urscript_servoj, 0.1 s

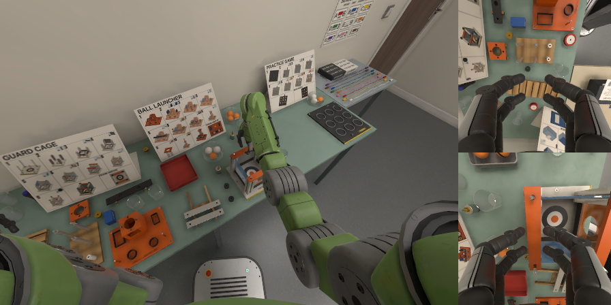R joints -8 19 48 36 134 128 -64, 608 -122 166, 1 0 -100, -89 -45 -1, 27, tips 19 -22 146, 18 21 147, -18 21 146, -18 -21 147. L joints 70 -5 89 33 71 -160 28, 232 617 284, 0 -1 -100, -89 -46 0, 30, tips 18 23 146, 18 -23 147, -18 -23 147, -18 23 146. Torso joints 813. Base. Camera 107 -3 830, 58 -4 -81, -6 -100 0
servoj([-0.1419, 0.3316, 0.8319, 0.6280, 2.3436, 2.2310, -1.1173]) # right
rq_move(200) # right
set_thumb([0.019, -0.022, 0.146]) # right
set_index([0.018, 0.021, 0.147]) # right
set_middle([-0.018, 0.021, 0.146]) # right
set_ring([-0.018, -0.021, 0.147]) # right
servoj([1.2295, -0.0824, 1.5512, 0.5727, 1.2431, -2.7996, 0.4882]) # left
rq_move(193) # left
set_thumb([0.018, 0.023, 0.146]) # left
set_index([0.018, -0.023, 0.147]) # left
set_middle([-0.018, -0.023, 0.147]) # left
set_ring([-0.018, 0.023, 0.146]) # left
set_torso([0.813])
set_base([0.000, 0.000, 0.0000])

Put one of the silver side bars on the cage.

servoj([-0.1812, 0.2267, 0.9791, 0.6581, 2.2580, 2.3591, -1.1588]) # right
rq_move(196) # right
set_thumb([0.019, -0.023, 0.146]) # right
set_index([0.018, 0.023, 0.147]) # right
set_middle([-0.018, 0.023, 0.146]) # right
set_ring([-0.018, -0.023, 0.147]) # right
servoj([1.2307, -0.0821, 1.5515, 0.5725, 1.2438, -2.7998, 0.4874]) # left
set_base([0.000, 0.000, 0.0002])
